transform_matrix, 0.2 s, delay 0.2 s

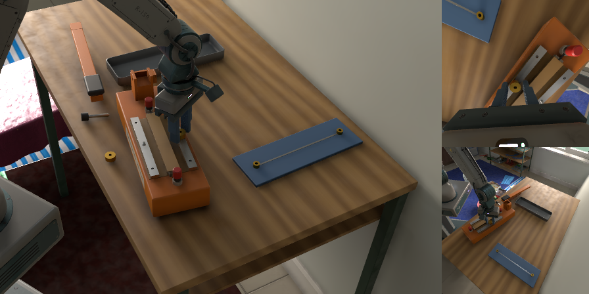R 451 -224 86, 0 0 -100, -100 -1 0, 31. Base. Camera -327 -757 909, 64 36 -68, 52 -86 4
matrix: 0.010 -1.000 0.005 0.451 -1.000 -0.010 -0.003 -0.224 0.003 -0.005 -1.000 0.086; gripper: 0.031
base: 0.000 0.000 0.000

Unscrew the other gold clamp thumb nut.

matrix: -0.836 -0.548 0.010 0.451 -0.548 0.836 -0.007 -0.225 -0.004 -0.011 -1.000 0.086
